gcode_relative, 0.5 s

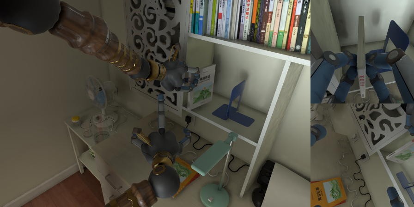R 556 -205 396, 68 69 -24, 71 -70 1, 170, tips 0 -95 179, 144 0 160, 1 95 179, -145 0 158. L 803 -160 521, 91 -21 -37, 10 -74 66, 13, tips 0 17 177, 16 -4 177, 3 -16 177, -14 3 176. Camera 98 -636 931, 59 60 -54, 71 -71 0

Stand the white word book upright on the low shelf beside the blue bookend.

T1 G91 G1 X-0.1 Y0.0 Z0.0 A0.0 B0.0 C0.0 S170.9
T2 G91 G1 X52.3 Y-12.6 Z-8.4 A1.2 B2.9 C10.7 S0.0
